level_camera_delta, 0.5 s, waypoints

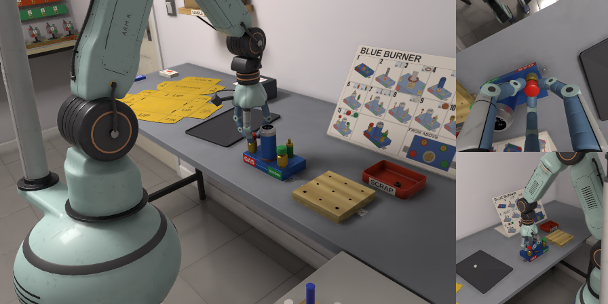R 24 461 969, -1 100 -1, 24 1 97, 23, tips 0 -20 147, 17 10 147, -16 9 147. Base. Camera 1404, -4 46 88, 100 9 0

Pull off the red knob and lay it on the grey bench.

R500501501500500500524t500545463i453473444m547473443 B500500500
